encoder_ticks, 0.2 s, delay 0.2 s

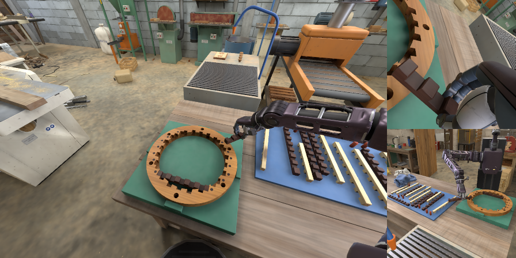R joints 109 54 -123 103 78 -37 27, 538 -197 97, -1 -4 -100, 88 47 -2, 16, tips 13 25 104, 20 54 105, 6 53 105, -8 35 47, -18 35 43. Torso joints 586. Base. Camera 133 -1 530, 71 1 -70, 2 -100 0
3282,2665,643,3225,2935,1622,2360,16,13,25,104,20,54,105,6,53,105,-8,35,47,-18,35,43,586,0,0,2048

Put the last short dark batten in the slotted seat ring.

3222,2433,734,3239,2706,1353,2954,1,13,34,102,19,50,103,5,49,103,-8,34,48,-18,35,43,586,0,0,2048
